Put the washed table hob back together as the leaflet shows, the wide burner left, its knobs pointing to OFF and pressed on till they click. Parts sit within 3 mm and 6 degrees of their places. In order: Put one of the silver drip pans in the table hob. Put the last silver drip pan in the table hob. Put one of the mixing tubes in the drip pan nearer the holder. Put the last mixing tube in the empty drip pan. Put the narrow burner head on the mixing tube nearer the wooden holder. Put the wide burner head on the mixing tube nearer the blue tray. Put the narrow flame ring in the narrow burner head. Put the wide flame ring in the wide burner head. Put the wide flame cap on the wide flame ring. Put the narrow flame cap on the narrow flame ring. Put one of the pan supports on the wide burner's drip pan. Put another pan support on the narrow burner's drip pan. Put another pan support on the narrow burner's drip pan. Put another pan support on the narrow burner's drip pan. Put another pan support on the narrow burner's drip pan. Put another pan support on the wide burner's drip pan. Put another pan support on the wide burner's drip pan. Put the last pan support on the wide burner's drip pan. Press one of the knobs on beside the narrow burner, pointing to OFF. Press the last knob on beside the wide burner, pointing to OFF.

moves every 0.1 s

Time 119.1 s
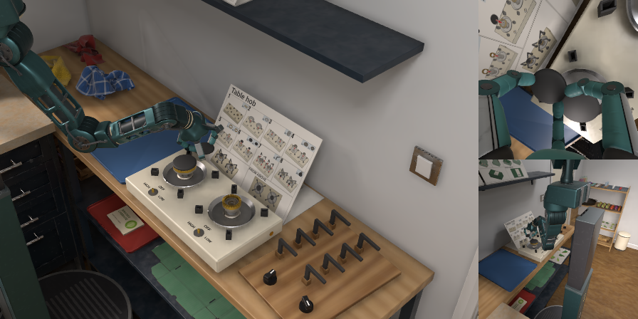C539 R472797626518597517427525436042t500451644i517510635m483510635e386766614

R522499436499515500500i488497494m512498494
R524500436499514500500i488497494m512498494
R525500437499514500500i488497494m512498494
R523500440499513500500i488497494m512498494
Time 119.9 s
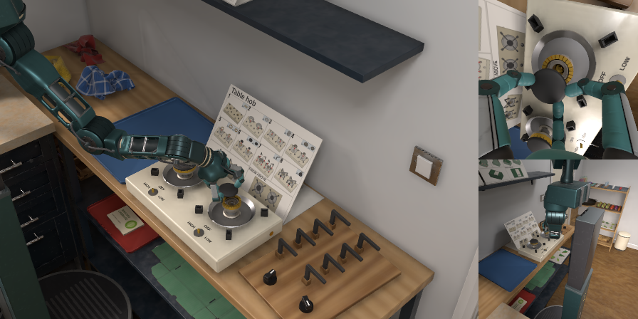C539 R490798582522597510411524462042t500451644i517510635m483510635e400753595

R507507484499503500500i488497494m512498494
R503506493499502499500i488497494m512498494
Ri488497494m512498494
R499500500i488497494m512498494
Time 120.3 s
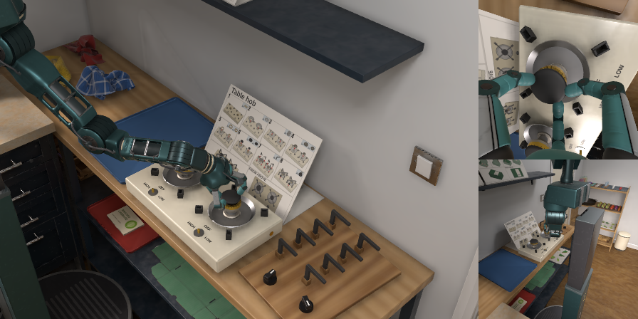C539 R492801577522597508409524465042t500451644i517510635m483510635e402751593

Ri488497494m512498494
Ri488497494m512498494
Ri488497494m512498494
Ri488497494m512498494
R501502500500500499500i488497494m512498494
R501506500500500497500i488497495m512498494
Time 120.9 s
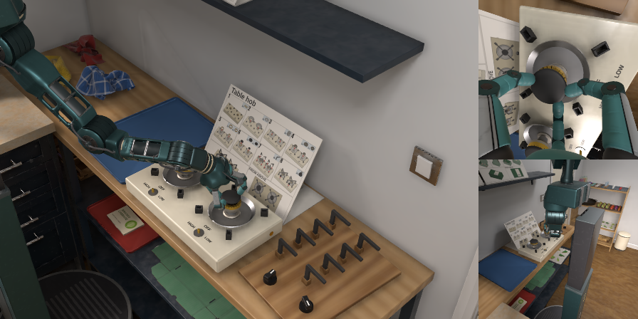C539 R492801577523597508409524465042t500451644i517510635m483510635e402751593

R501509500500499497500i488498495m512498494
R500509500500499498500t500523491i487498495m512498494
R501505500i487498494m512498494
R500503500i487498494m512498494
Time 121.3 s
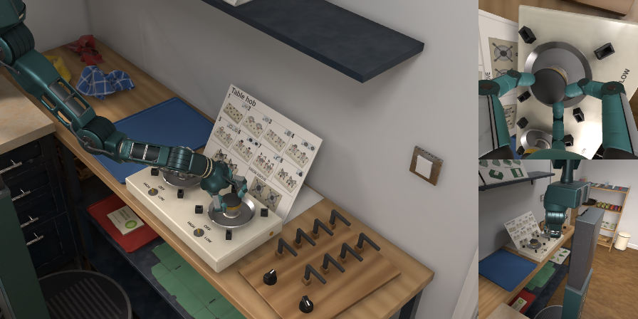C539 R492804577526596508411527464042t500451644i517510635m484509634e401752593

Ri487498494m512499495
Ri487498495m512499495
Ri487498495m512499495
Rt500512497i493499498m506499498
R500501501t500499500i499500500m501500500
Rt500498501i501500500m499500500
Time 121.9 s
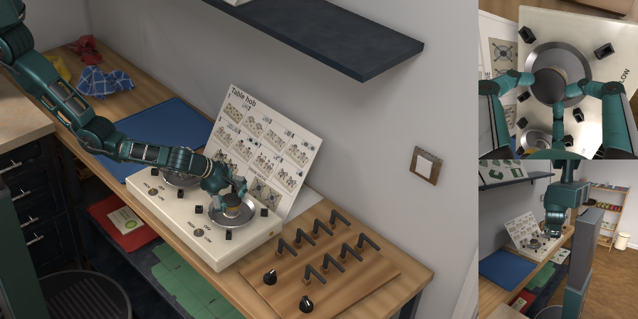C539 R492804577526596508411527464042t500450644i517510635m484509634e401752593

R500500501i502501500m498501500
Rt500497503i502501500m498501500
R500499500t500496504i503502500m497502500
R500496500t500498507i512507506m487508506
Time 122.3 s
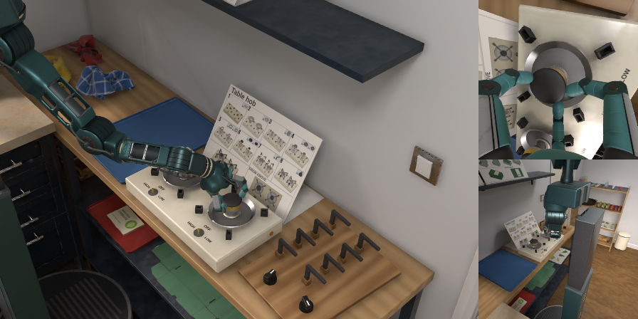C539 R492804578526596509411527464048t500446647i519511635m482511634e401752593

R500491500t500501506i517510516m480511515
R500489500t500499504i517510515m478513517
R500490500t500493501i519511511m480511512
R500494500t500488500i518510504m483510505
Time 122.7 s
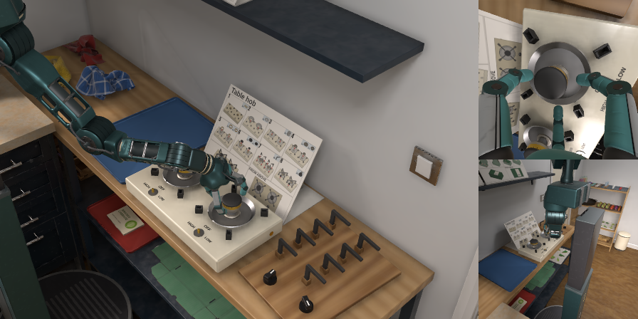C539 R492801578526596508411527464082t500444653i538522651m459524651e401752593

R500497500t500488499i517510502m486508501
Rm491505500
Rt500498500
R500500500t500502500
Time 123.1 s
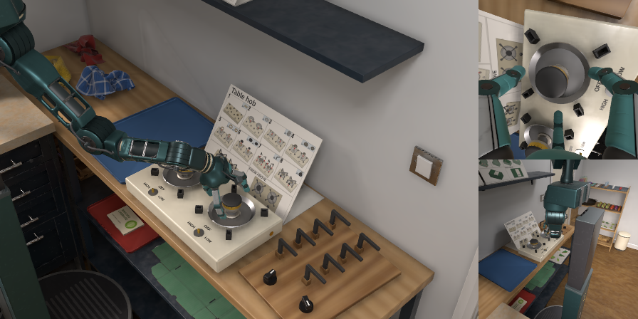C539 R492800577526596509411527464112t500434652i555532653m446531652e401752593

Rt500502500i501501500m498501500
Rt500496501i505503501m494503501
Rt500489501i512507501m488507501
Rt500484500i516509500m484509500
Rt500489500i513508499m487507499
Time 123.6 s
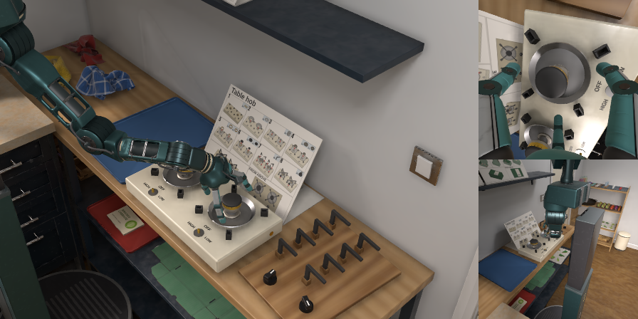C539 R492800577526596509411527464141t500421653i568540653m432539653e401752593

Rt500491499
hold
Rt500498500
hold
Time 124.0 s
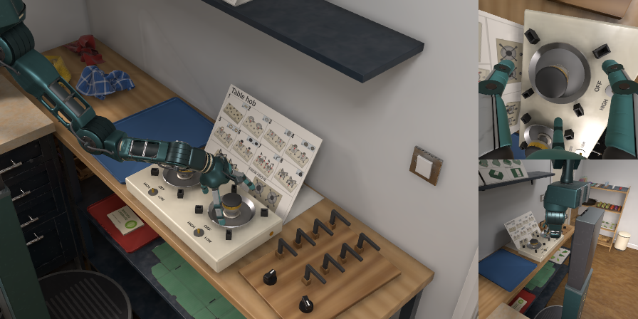C539 R492800577526596509411527464148t500415652i573542652m428542652e401752593

R499495500t500511500i495497500m505497500
R498486498500501501500t500513500i490494500m510494500
R494477494499503503500i490494500m510494500
R487471487499505504500t500507500i490494500m510494500
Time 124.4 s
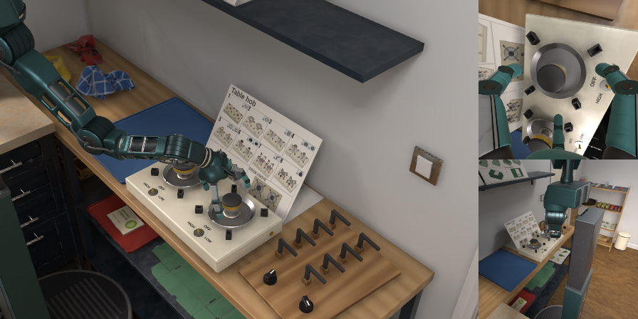C539 R490793576524597507409525467128t500428653i563537653m437536653e401752592

R477473478499507506500t500505500i490494500m510494500
R467479469499510508500t500505500i490494500m510494500
R460486462499513509500t500505500i490494500m510494500
R457493459499515510500t500506500i490494500m510494500
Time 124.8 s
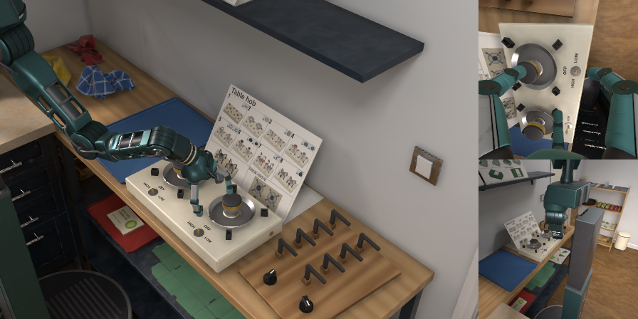C539 R476785562515599503403515481106t500435653i552530653m449530653e398753589

R457499459499515510500t500507500i490494500m510494500
R460501462499514510500t500508500i490494500m510494500
R466503467499512508500t500509500i490494500m510494500
R472504473500509506500t500509500i490494500m510494500
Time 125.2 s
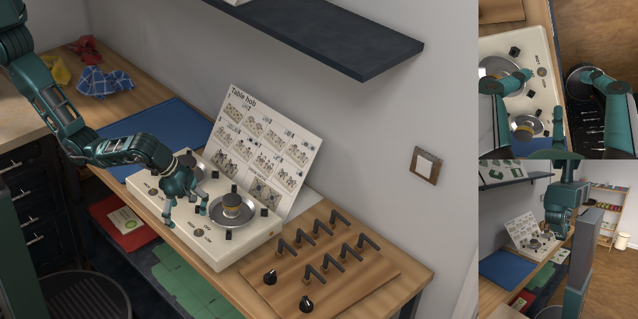C539 R462786548504600500400504498085t500443653i542524653m459524653e393754583

R479505480500507504500t500509500i489494500m510494500
R486506487500505502500t500509500i489494500m511494500
R492506493t500512500i489494500m511494500
R496503497500501501500t500512500i491495500m506497500
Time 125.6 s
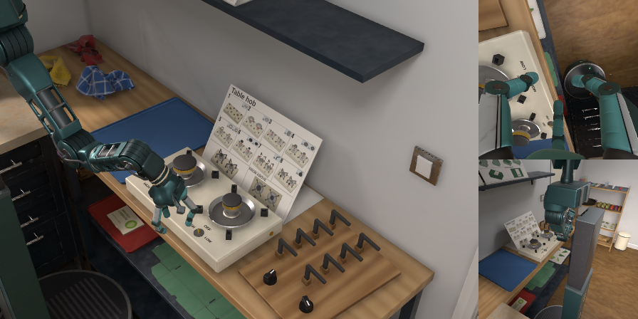C539 R455788542501600501400500506055t500457653i528516653m472516653e390755581

Rt500512500i495497500m505497500
Rt500513500i497498500m503498500
Rt500502499i497498499m503498499
Rt500506497i490494496m510494496
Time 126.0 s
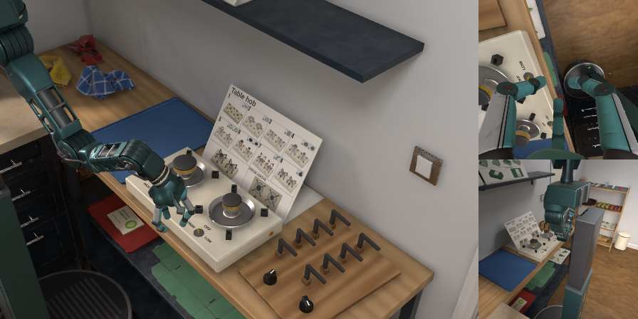C539 R455788542500600501400500506041t500468652i523513652m476514652e390755581

Rt500504500i499500500m501500500 B500500502
Rt500507499i495497498m505497498 B500500506
Rt500510498i491495496m509495496 B499500513
Rt500501500i503502501m497502501 B499500521
